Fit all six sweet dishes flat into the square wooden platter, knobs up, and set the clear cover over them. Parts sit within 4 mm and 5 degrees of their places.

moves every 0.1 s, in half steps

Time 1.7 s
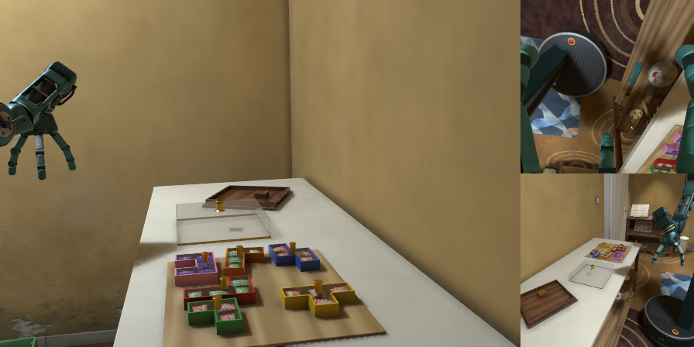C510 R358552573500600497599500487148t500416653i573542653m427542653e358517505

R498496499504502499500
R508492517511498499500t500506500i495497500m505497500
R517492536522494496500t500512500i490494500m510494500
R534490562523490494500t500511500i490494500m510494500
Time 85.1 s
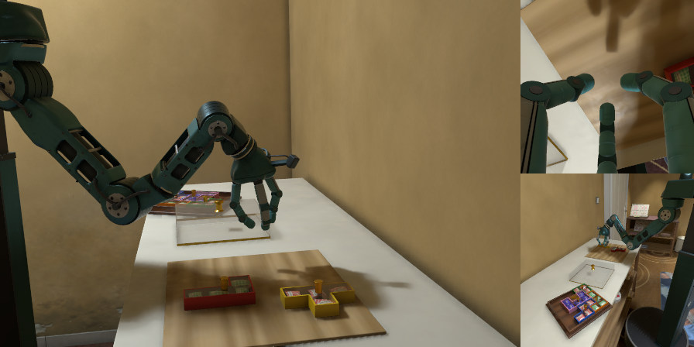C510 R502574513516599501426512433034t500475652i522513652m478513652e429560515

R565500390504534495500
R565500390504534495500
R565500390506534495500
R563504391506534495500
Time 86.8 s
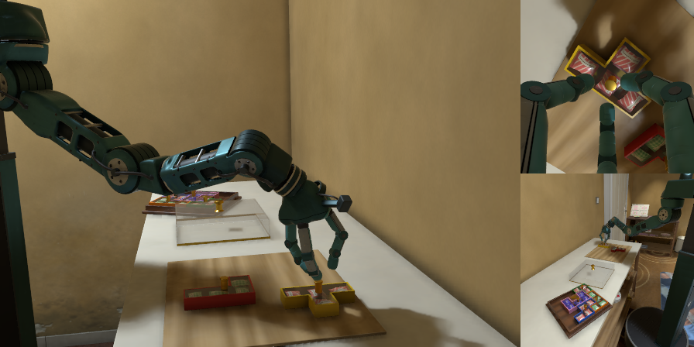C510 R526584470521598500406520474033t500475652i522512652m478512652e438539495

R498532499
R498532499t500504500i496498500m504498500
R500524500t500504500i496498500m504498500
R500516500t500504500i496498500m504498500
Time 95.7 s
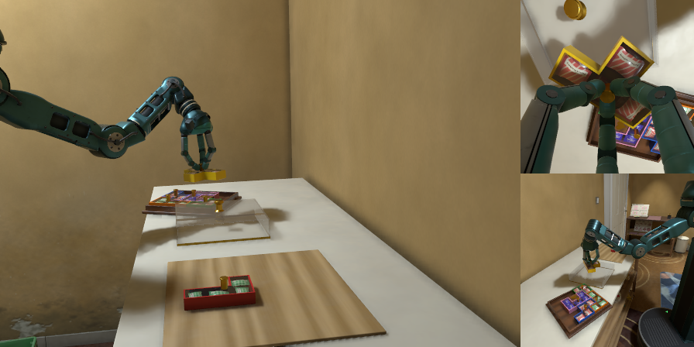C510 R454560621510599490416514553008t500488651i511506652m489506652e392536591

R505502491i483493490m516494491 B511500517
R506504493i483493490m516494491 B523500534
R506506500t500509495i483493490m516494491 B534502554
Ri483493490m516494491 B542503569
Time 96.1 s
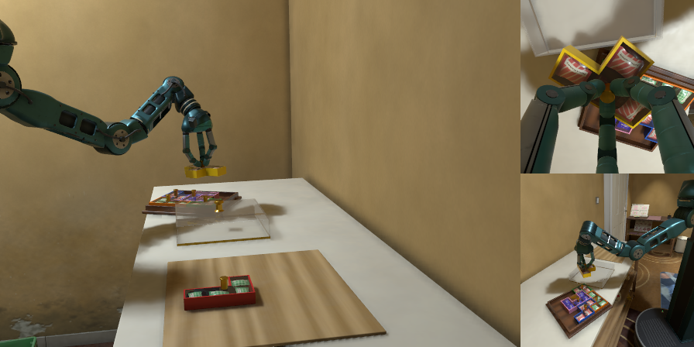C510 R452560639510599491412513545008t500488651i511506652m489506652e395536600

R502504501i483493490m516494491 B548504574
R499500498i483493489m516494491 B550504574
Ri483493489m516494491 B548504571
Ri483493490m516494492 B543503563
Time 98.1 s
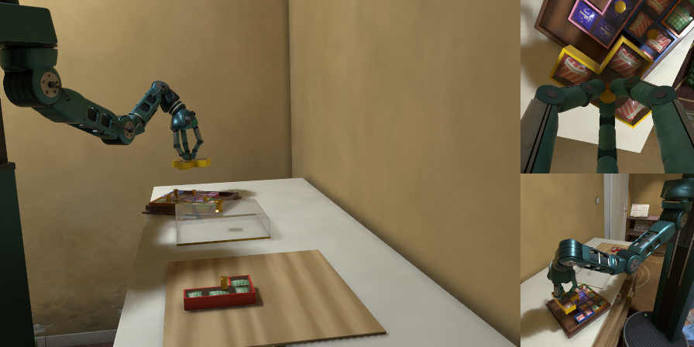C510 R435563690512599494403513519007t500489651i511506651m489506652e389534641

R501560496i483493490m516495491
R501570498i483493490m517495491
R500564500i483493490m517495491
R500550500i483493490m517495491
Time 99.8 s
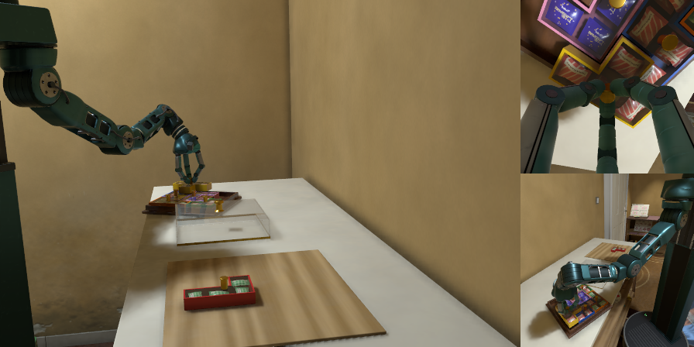C510 R435583690509599494402510520008t500488651i511506651m489506652e388541637

Ri483493490m517495491
Ri483493490m517495491
R500502500i482493490m517495491
R500512500i482493490m517495491
R500520500i482493490m517495491
R498524499i482493490m517495491
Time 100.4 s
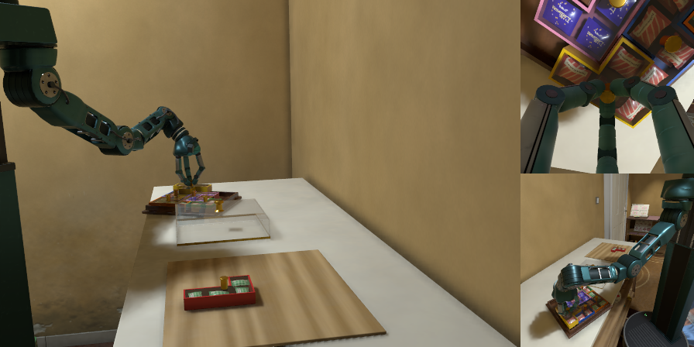C510 R435586690509599494402510520008t500488651i511506652m489506652e388541636

R498522499i482493490m517495491
R500518500i482493490m517495491
R500512500i482493490m517495491
Ri482493490m517495491
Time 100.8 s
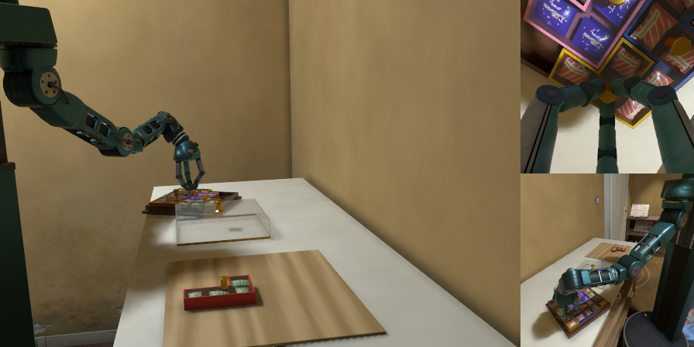C510 R435589690509599494402510520008t500488651i511506652m489506652e388542636

Ri482493490m517495491
Ri482493490m517495491
Ri482493490m517495491
Rt500505498i490496495m510497495
Rt500501500i499500500m501500500
Rt500499500i501500500m499500500
R500502500t500498500i501501500m499501500
Rt500498499i501501499m499501499
Rt500498500i502501500m498501500
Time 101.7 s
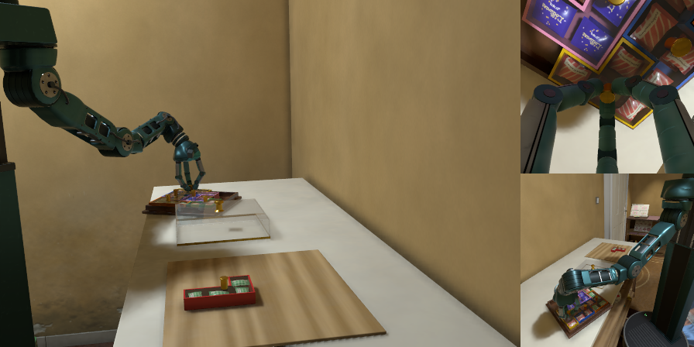C510 R435590690509599494402510520012t500486651i513507652m488507652e388542636

Rt500492500i508504500m492505500
Rt500490501i509505501m488507501
Rm488507501
Rm490506501
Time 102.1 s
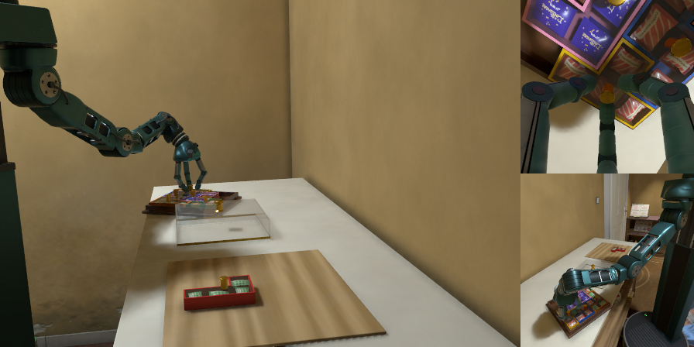C510 R435590690509599494402510520030t500477652i520512652m480512651e388542636

Rm492505501
Rt500499500m494503502
hold
Rm497502502
R500494500m498501502
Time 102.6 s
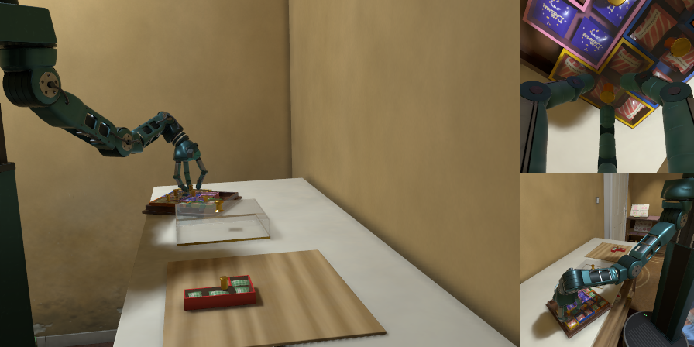C510 R435589690509599494402510520036t500475652i522513653m475514652e388542636

R502476501
R505452491m501499501
R514432467502506501500m504498500
R524436432502512501500m504498499
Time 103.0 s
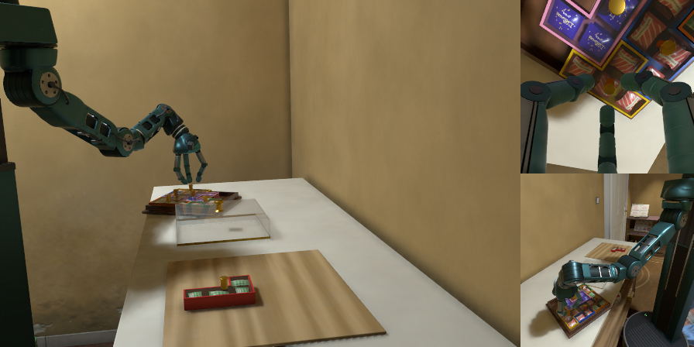C510 R436581687509599495403510521036t500475652i522513653m475515653e389543635

R535454402502516501500m503498499
R542476383502518501500
R550490377501520502500
R559498377499522502500
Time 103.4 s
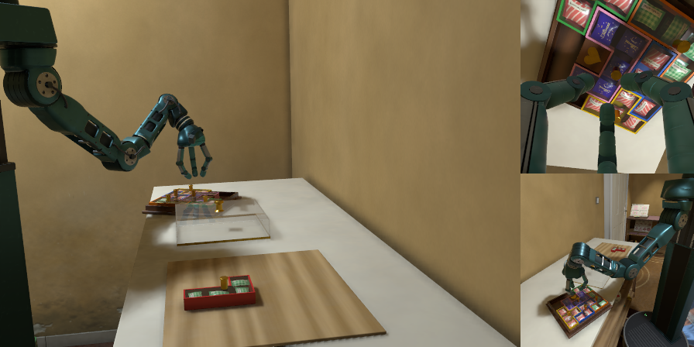C510 R444574665508600496406509533034t500475652i522513653m478513653e394553625

R566500380499522502500
R568502382500522500500
R567500384502520501500
R563500383502518501500
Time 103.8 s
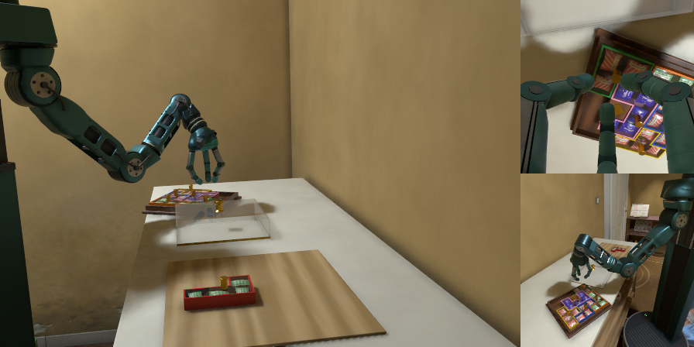C510 R457574640507600496412508547034t500475652i522513653m478513653e402558612

R556500379500518500500
R549502375500518500500
R543500373502518501500
R535500373501518502500
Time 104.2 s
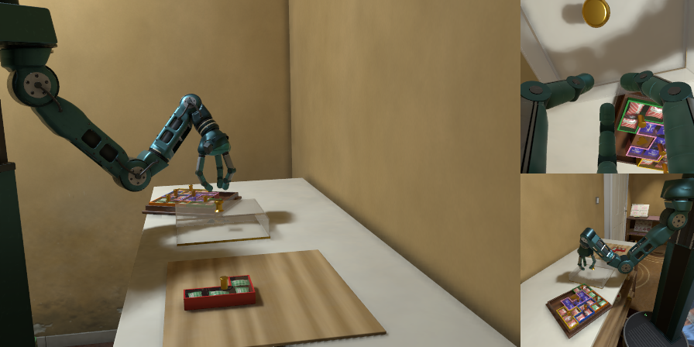C510 R468574614506600497419506558034t500475652i522513653m478513653e409562599

R527500370499518502500
R520500368500516500500
R513500368500516500500
R505500368500518500500
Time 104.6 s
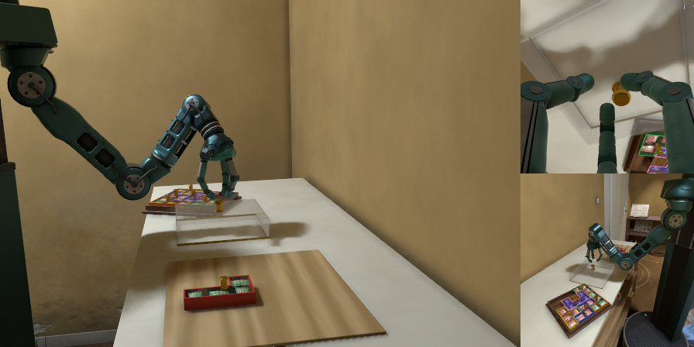C510 R472574587504600498427505568034t500475652i522513653m478513653e412564585

R499500368500518500500
R495500365500518500500
R493500367501518502500
R495500367501520502500
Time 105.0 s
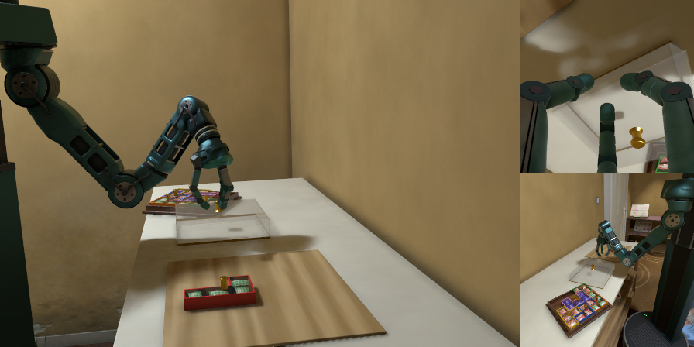C510 R471574559503600498436503577034t500475652i522513653m478513653e413566571

R501498367500520500500
R507500369500520500500
R513500368499520502500
R520498368499520502500
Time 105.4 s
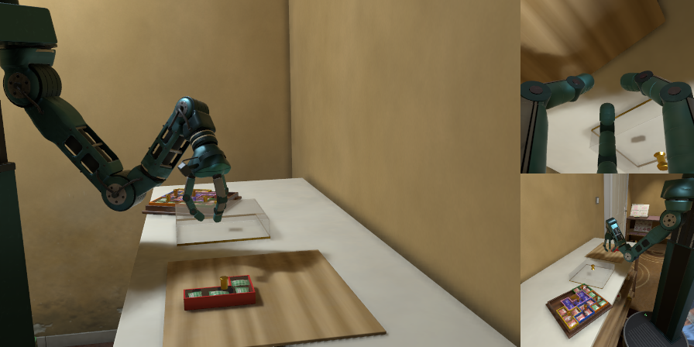C510 R471574531502600499448502585034t500475652i522513653m478513653e415563556

R523498369500520500500
R527500370500520500500
R529502371500520500500
R531506374500518500500
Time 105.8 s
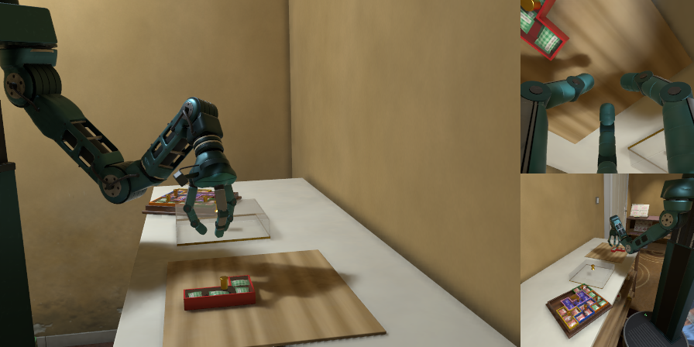C510 R476574504500600500461500592034t500475652i522513653m478513653e419554542

R529514379498518499500
R524524395498516499500
R518534416498514499500
R513538441498510499500
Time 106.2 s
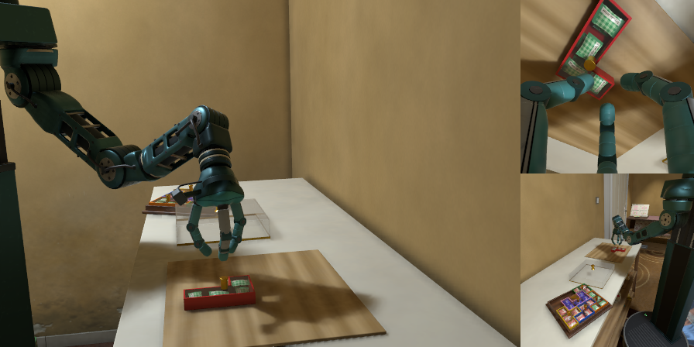C510 R480579481499600501472499596034t500475652i522513653m478513653e423543530

R509536469
R506528487499502498500
hold
hold
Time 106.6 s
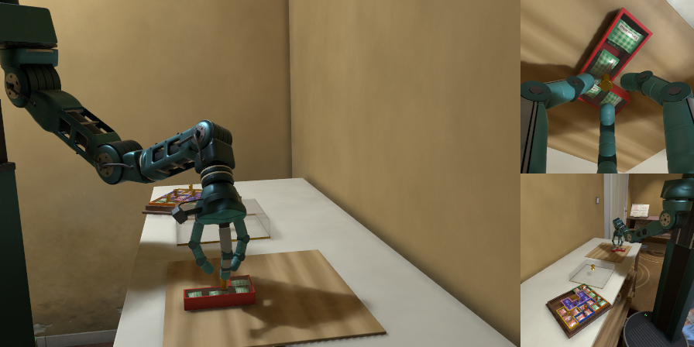C510 R481585477500600501474499597034t500475652i522513653m478513653e423541528

R501500502
hold
R502506501t500504500i495497500m505497500
R502514501
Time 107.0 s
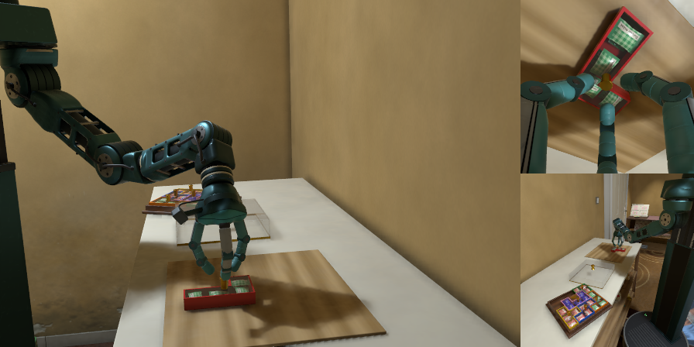C510 R482585477500600500474500597033t500476652i521512653m478512653e423542528

R502522501500498500500t500504500i495497500
R502526501t500504501i495497500m505497500
R500524500t500504501i495497500m505497500
R500518500t500505500i495497500m505497500
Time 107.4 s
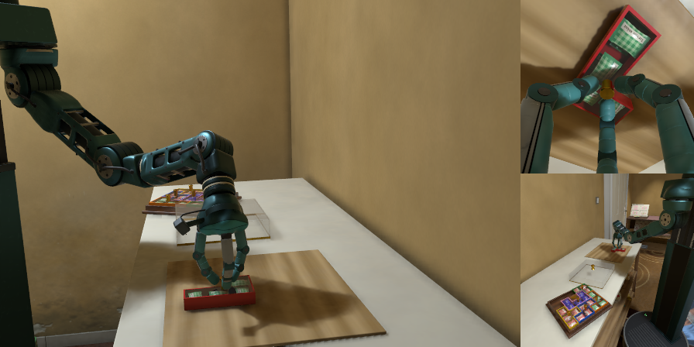C510 R482590477500600500473500596019t500481653i515509653m485509653e422543529

R500510500t500506500i495497500m505497500
Rt500506500i495497500m505497500
Rt500506500i500500499m505497500
Rt500503498i497498498m503498498
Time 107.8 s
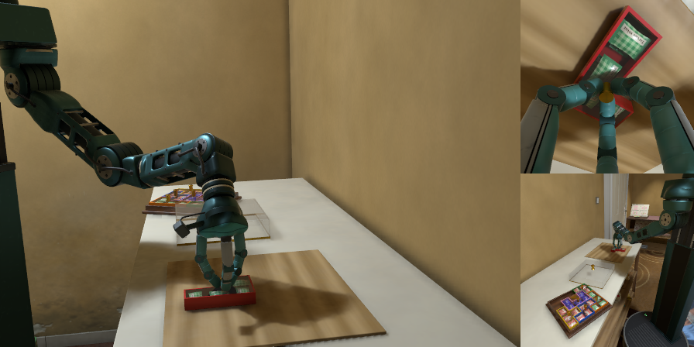C510 R482591477500600500473500596010t500486654i511507653m489506654e422543529

Rt500507495i490494494m509495494
Rt500512493i484491490m514492490
Rt500514493i482490489m516491489
Ri483490490m516491490
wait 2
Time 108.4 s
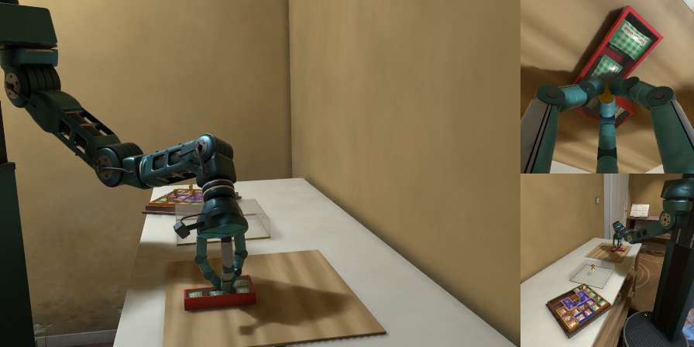C510 R482591477500600500473500596007t500487652i510506652m490506652e422543529

R500482500
R499460502
R500432515498498499500
R498418535500494500500
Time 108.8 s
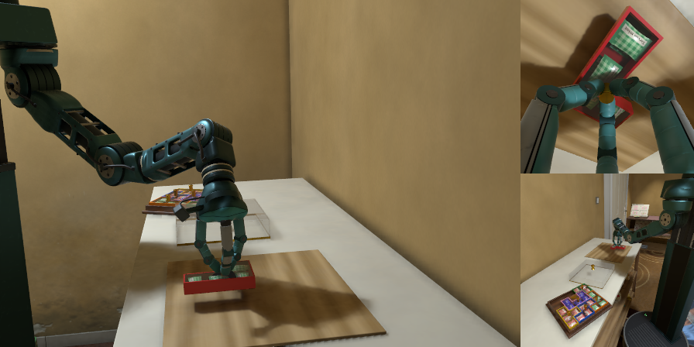C510 R482582479500600499472501596007t500487652i510506652m490506652e423542529

R495418567500490500500
R490428593499486502500
R487452615501482502500
R487470623501480502500
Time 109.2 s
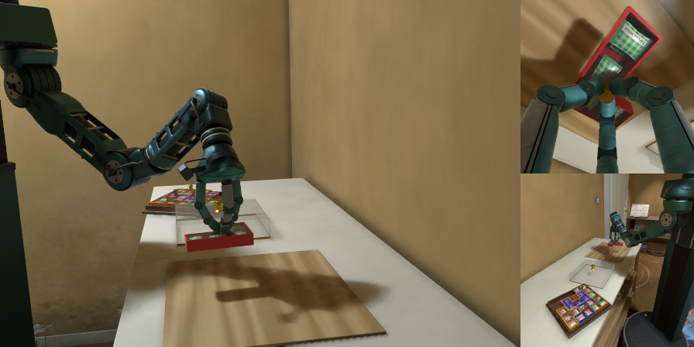C510 R480569499500600499462501593007t500487652i510506652m490506652e424547537

R485488629502478501500
R487496630502478501500
R489500630501478502500
R491500631501478502500
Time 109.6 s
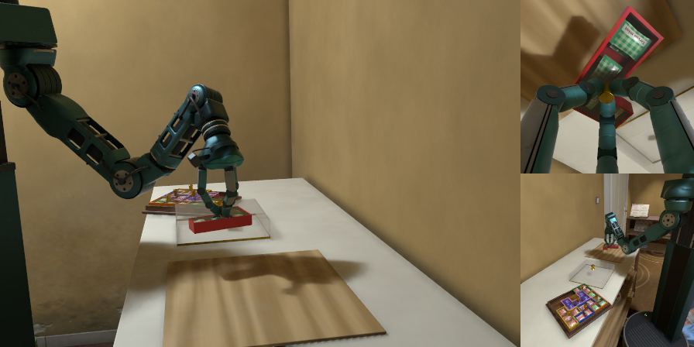C510 R478568525500600499448501585007t500487652i510506652m490506652e422555551

R493502631501478502500
R497502630502478501500
R502500630502480501500
R506500629502480501500
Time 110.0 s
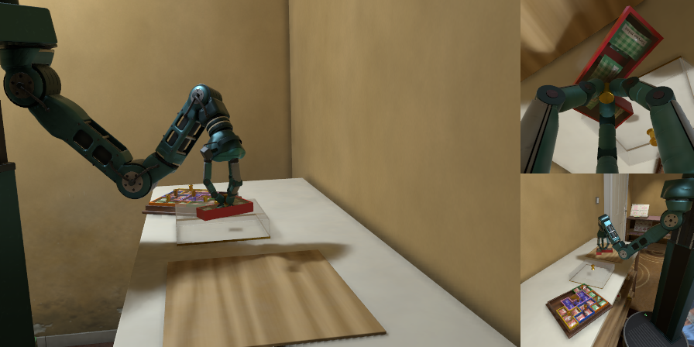C510 R479568552500600500436500577007t500487652i510506652m490506652e421558565

R508500629502480501500
R506500629500480500500
R504500628500480500500
R498500629502480501500
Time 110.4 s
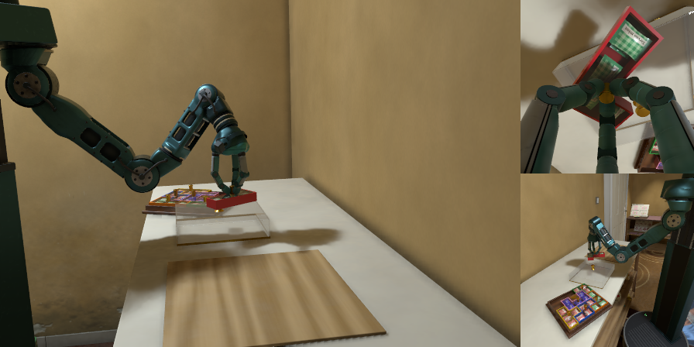C510 R480568579500600499425500566007t500487652i510506652m490506652e421557580

R492498627502480501500
R484498627500480500500
R476500626500480500500
R470500625502480501500
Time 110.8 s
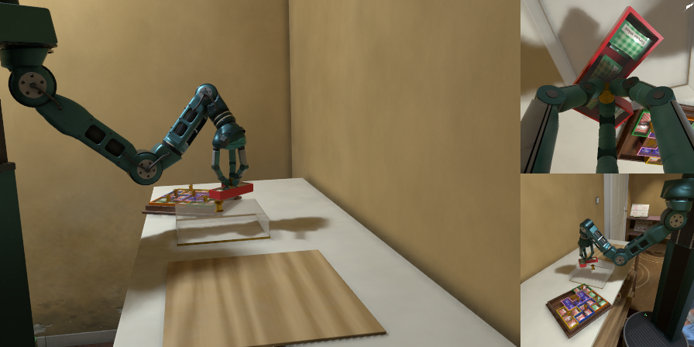C510 R477568606500600499416500555007t500487652i510506652m490506652e419555594

R464500623502480501500
R462498622502480499500
R462500622501480498500
R466500623500478500500
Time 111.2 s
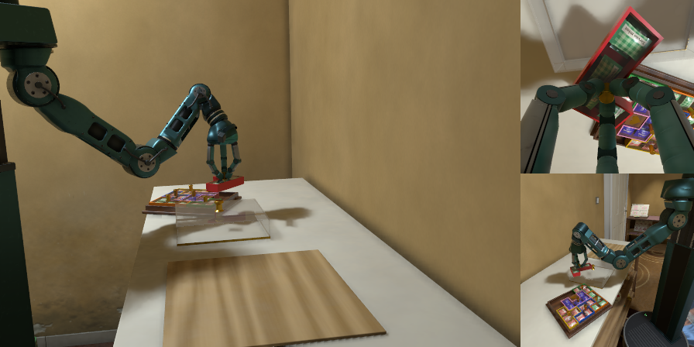C510 R470568631501600499409501542007t500487652i510506652m490506652e414553607

R472500625502478501500
R476500626502478501500
R480502625502480501500
R483508624501480498500
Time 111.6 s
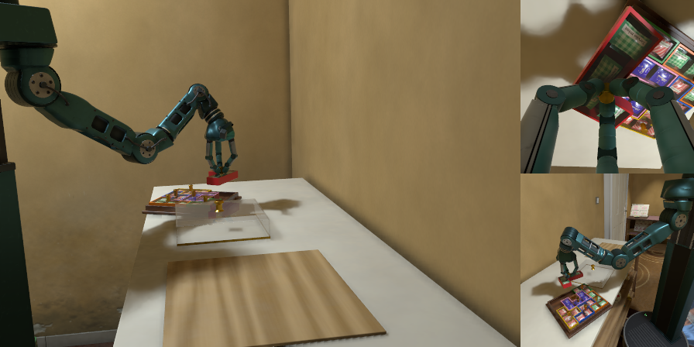C510 R465569658500600499404500528007t500487652i510506652m490506652e410545620

R483520614501482498500
R484536597502484501500
R490550564502488501500
R497556532
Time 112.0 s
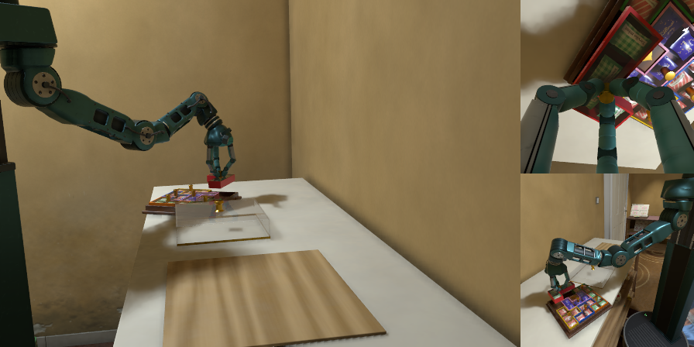C510 R462577675500600499402500517007t500487652i510506652m490506652e407537628

R499548510502498499500
R501534502
R502518499
R501506498
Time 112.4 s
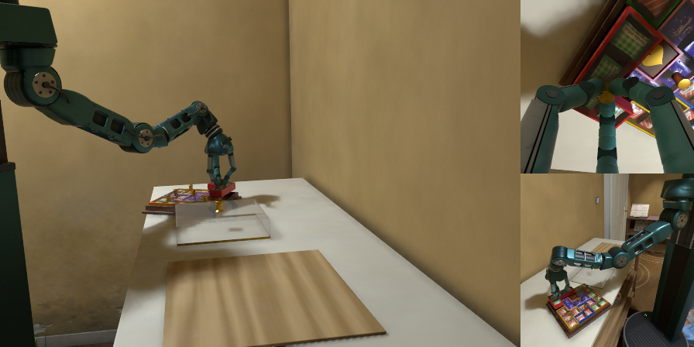C510 R463583676500600500401500517007t500487652i510506652m490506652e406539628

hold
hold
R500500500501500498500
R499500498499498498500
R498502499
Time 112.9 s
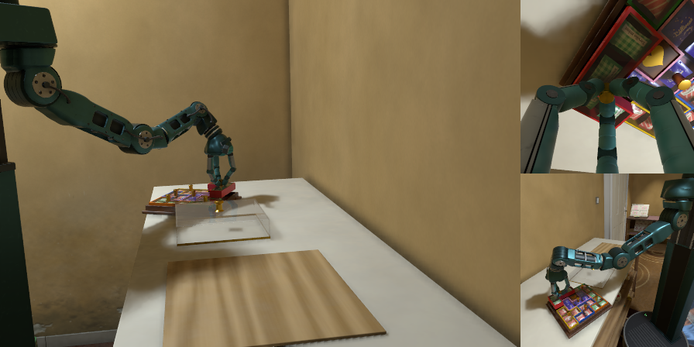C510 R462583676501600500401501517007t500487652i510506652m490506652e405540628

R500504500
R500510500
R501516498
R500522500
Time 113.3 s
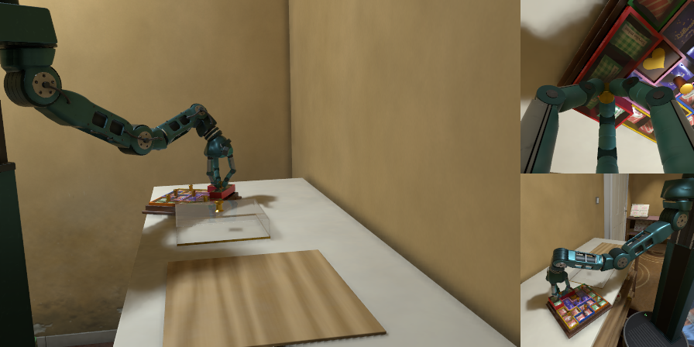C510 R462585676501600499401501516007t500487652i510506652m490506652e405540628

R500524500
R500520500
R500516500
Ri484489490m515492491
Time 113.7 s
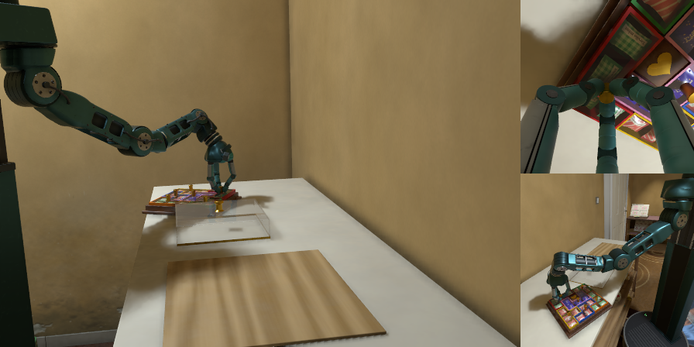C510 R462589676501600499401501516007t500487652i510506652m490506652e405541627

Ri484489490m515492491
R500500500i484490490m515492491
Ri484489490m515492491
Rt500510495i488492493m512494494
Rt500503498i496497498m504498498
Rt500499500i501500500m499500500
Rt500499500i501501500
Rt500499500i502501500m499501500
Rt500498500i502501500m498501500
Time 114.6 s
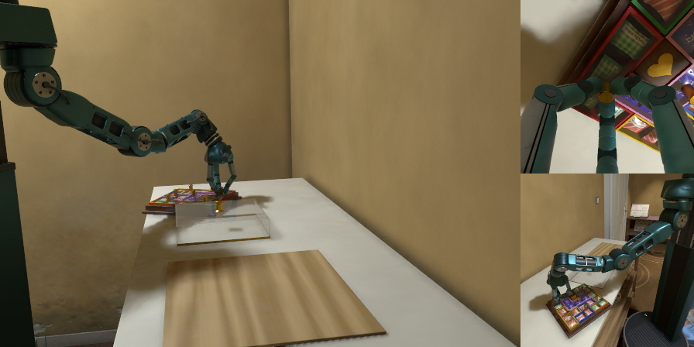C510 R462590676501600499401501516012t500485653i512507652m488507652e405541627

Rt500494500i506503500m494503500
Rt500489500i512507500m488507500
Rt500485500i515509500m484509500
Ri511506500m488507500
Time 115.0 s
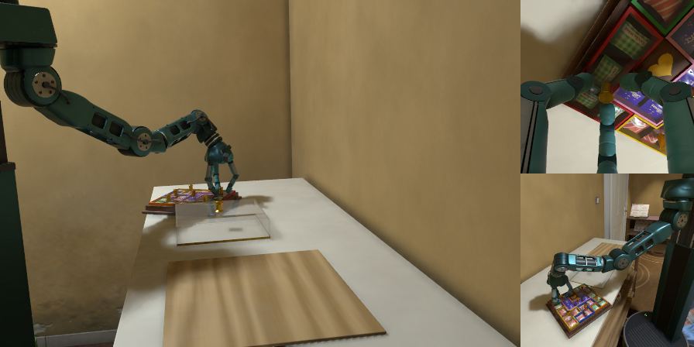C510 R462590676501600499401501516038t500472653i524514652m477514652e405541627

Rt500494500i508505500m491505500
Rt500499500i505503500m495503500
hold
hold
R500498500m499501501
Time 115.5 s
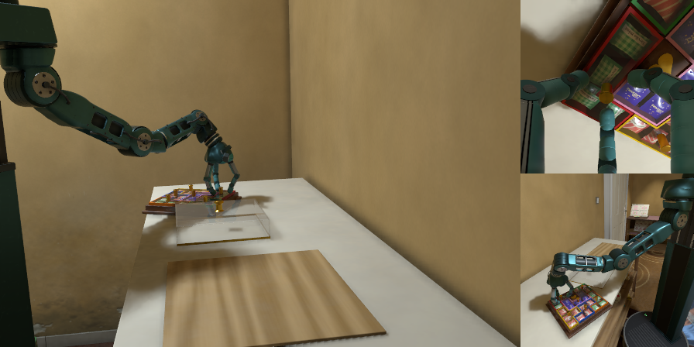C510 R462590676501600499401501516050t500469653i529517652m471517652e405541627

R500482500i500500501m500500501
R501462498i498499501m501499501
R501440484500502500500m503498500
R503432461500506500500i498499500
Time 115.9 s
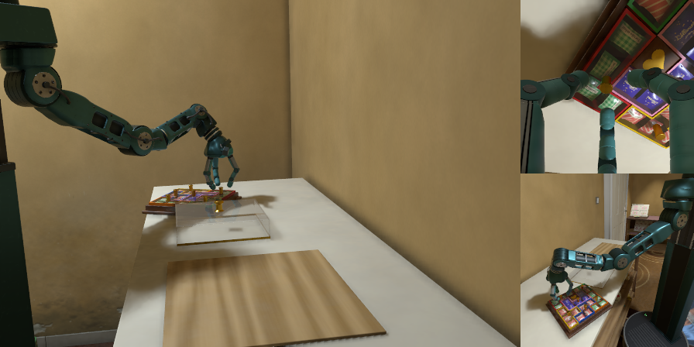C510 R462583675501600499401501517048t500469653i529517653m471517653e405541627

R507446425500512500500
R512472395500516500500
R513490377499518502500
R512498372499518502500
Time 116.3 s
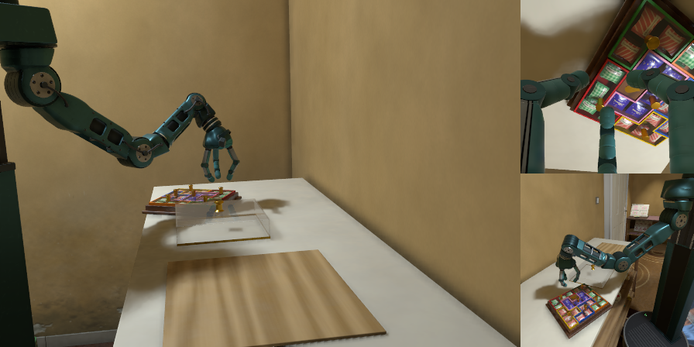C510 R464575656502600500404502527047t500469653i528516653m473516653e407550618

R512502372499518502500
R514502375498518501500
R514502375498518501500
R514502375499520502500
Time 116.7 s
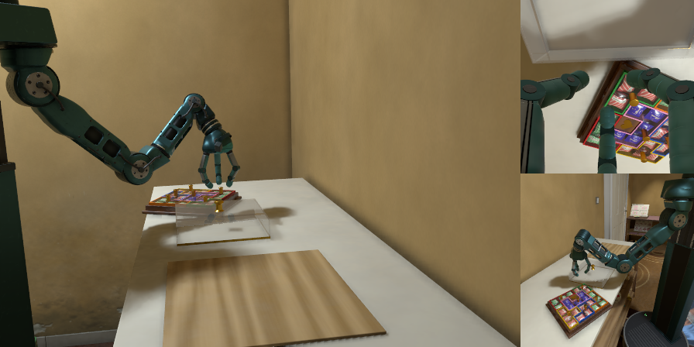C510 R466575630501600500408501539047t500469653i528516653m473516653e408559605

R512502381499518502500
R511500391499516502500
R508500409498514501500
R507502425498512501500
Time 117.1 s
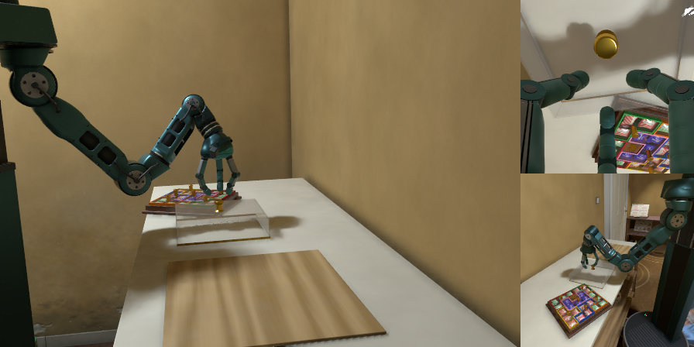C510 R468575607500600501413500550047t500469653i528516653m473516653e410563593

R507506448498508499500
R504510466500504500500
R501508484
hold
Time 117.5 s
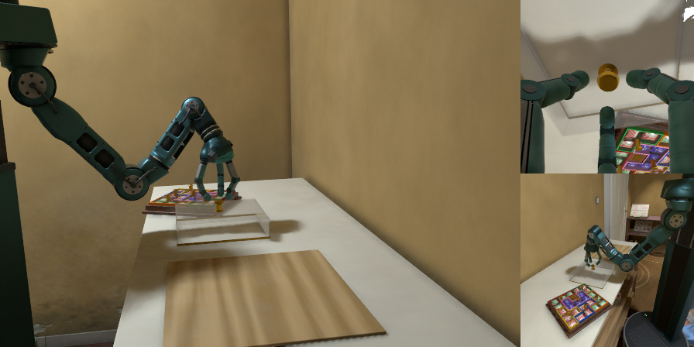C510 R469577599500600501415500553047t500469653i528516653m473516653e410565589

hold
hold
R500514500498502501500t500505500i495497500m505497500
R498526499
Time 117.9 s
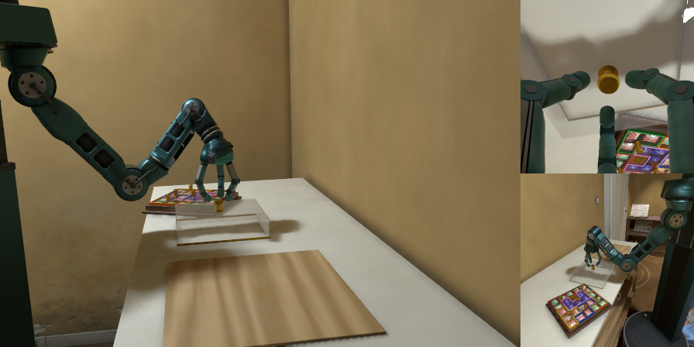C510 R469579598500600500416500554042t500471653i526515653m475515653e410565589

R498536499t500505500i495497500m505497500
R498534501t500505500i495497500m505497500
R500526500t500505500i495497500m505497500
R500516500t500505500i495497500m505497500
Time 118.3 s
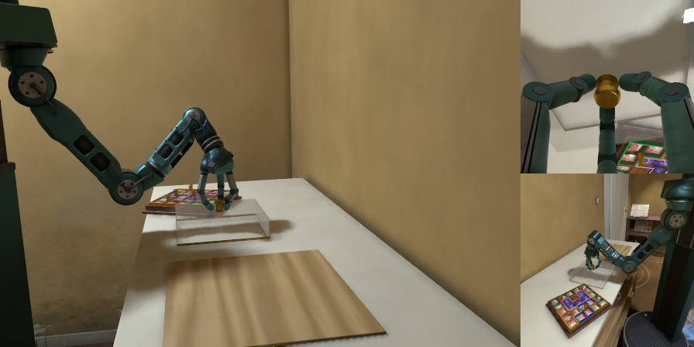C510 R469585598499600499416500554028t500478653i520511653m481511653e407567588

R500508500t500505500i495497500m505497500
Rt500505500i495497500m505497500
Rt500505500i495497500m505497500
Rt500505500i495497500m505497500
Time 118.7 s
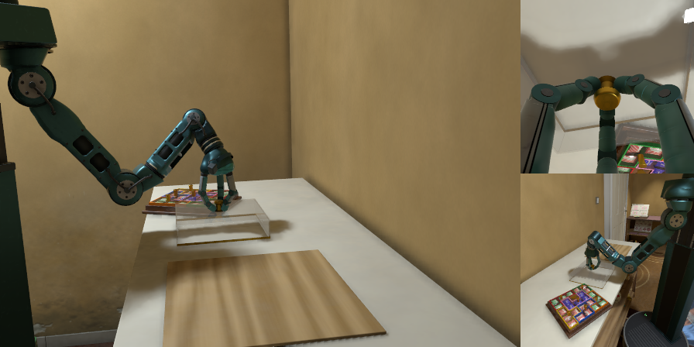C510 R469585598500600499416500554017t500483653i515509653m486508653e406568588

Rt500501500i497498500m505497500
R500504500i499500499m505497499
Rt500507497i491495496m507496496
Rt500518491i479488487m519489487
Rt500526484i469482476m528484477
Rt500527483i467481474m530482475
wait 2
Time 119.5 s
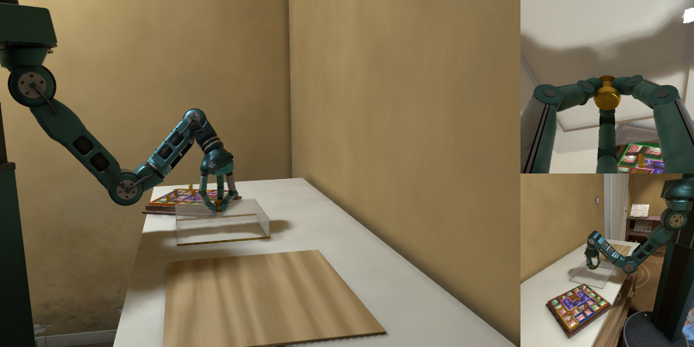C510 R469585599499600500416500554012t500485652i513508652m489506652e406568588

R500486500
R503466503
R515442519501494498500
R520426539501488498500
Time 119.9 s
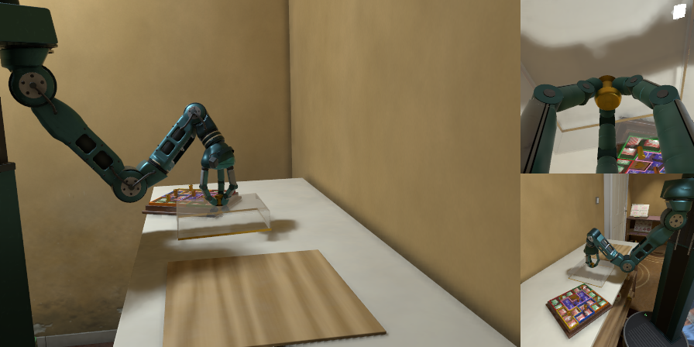C510 R470579600499600500415500553011t500485652i513508652m490506652e410565590

R515424569501476498500
R500434592500466500500
R477452606500458500500
R457470611500454500500
